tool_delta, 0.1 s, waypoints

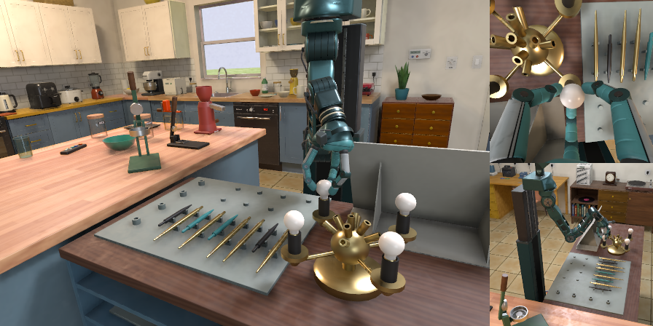R 181 310 720, -19 97 -16, -46 6 88, 36, tips 0 -25 152, 24 14 152, -22 13 153. Base. Camera 481, -2 31 95, 100 6 0

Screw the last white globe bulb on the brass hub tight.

R500500499487504552485t500509496i486492494m514491494 B499500500
